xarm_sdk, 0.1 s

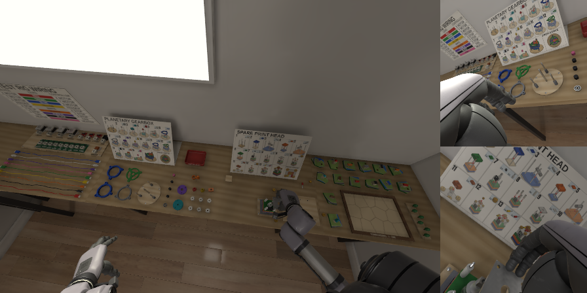R 246 -383 140, 1 -3 -100, 81 -59 2, 41, tips 14 14 125, 22 69 125, 5 71 126, -12 43 56, -28 40 51. L 369 320 271, 0 0 -100, -100 0 0, 96, tips 15 12 123, 26 -105 124, 5 -106 125, -16 -106 122, -40 -102 103. Base. Head -28 58. Camera 221 -32 961, 47 -25 -85, -47 -88 0
right.set_servo_cartesian([245.7, -382.7, 139.8, 178.6, 0.8, 54.0])
right.set_gripper_position(363)
right.move_thumb(13.8, 14.3, 124.5)
right.move_index(22.5, 69.2, 124.5)
right.move_middle(5.0, 71.5, 125.5)
right.move_ring(-11.8, 43.0, 56.0)
right.move_little(-27.8, 40.4, 50.9)
left.set_servo_cartesian([369.2, 319.8, 271.2, -180.0, 0.0, -90.0])
left.set_gripper_position(850)
left.move_thumb(15.0, 12.0, 123.1)
left.move_index(25.9, -105.4, 124.4)
left.move_middle(5.0, -106.2, 125.3)
left.move_ring(-16.1, -106.3, 121.7)
left.move_little(-39.7, -102.0, 103.2)
base.move(0.0, 0.0, 0.0)
head.move(-28.0, 58.0)

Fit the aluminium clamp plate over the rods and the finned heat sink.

right.set_servo_cartesian([249.7, -378.3, 139.8, 178.5, 1.5, 54.0])
right.set_gripper_position(231)
right.move_thumb(15.9, 31.8, 122.1)
right.move_index(21.6, 63.3, 123.2)
right.move_middle(5.0, 62.1, 122.5)
right.move_ring(-11.7, 43.0, 55.9)
right.move_little(-27.6, 40.5, 50.9)
left.set_servo_cartesian([369.3, 319.6, 270.9, -180.0, 0.0, -90.0])
